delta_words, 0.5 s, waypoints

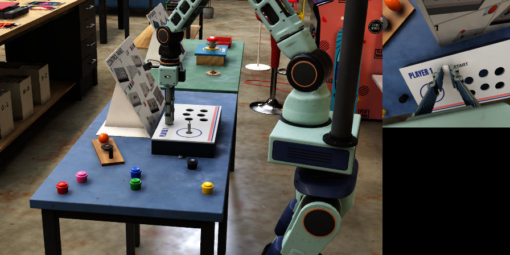R -61 638 1776, 0 100 -1, 11 1 99, 20. Base. Camera 1579, 1 36 93, 100 -2 0

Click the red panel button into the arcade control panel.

R left 2 up 10 near 3 tipaway 0 open 9 B500500500
